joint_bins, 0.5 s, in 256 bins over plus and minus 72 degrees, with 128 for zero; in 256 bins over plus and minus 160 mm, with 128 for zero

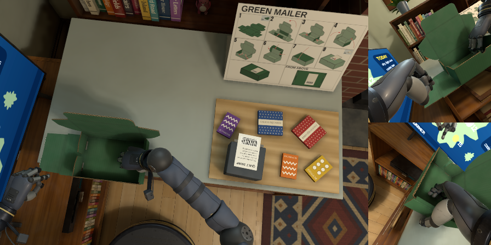R joints 50 14 -59 83 67 -72 -35, 505 49 180, 1 -6 -100, 3 100 -5, 69, tips 15 5 124, 21 88 126, 4 89 125, -12 89 122, -27 90 109. L joints -23 21 30 126 68 -50 -27, 434 332 244, 50 -27 -83, -82 16 -55, 0, tips 21 -44 80, 18 -46 124, 6 -44 74, -10 -40 66, -22 -38 59. Torso joints 653. Base. Camera 431 -127 1214, 24 3 -97, 11 -99 0

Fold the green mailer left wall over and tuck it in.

128 128 128 128 128 128 128 198 128 128 128 128 129 129 129 127 127 128 128 128 128 128 128 111 122 139 129 165 134 81 0 128 128 128 128 128 128 128 128 128 128 128 128 128 128 128 128 128 128 128
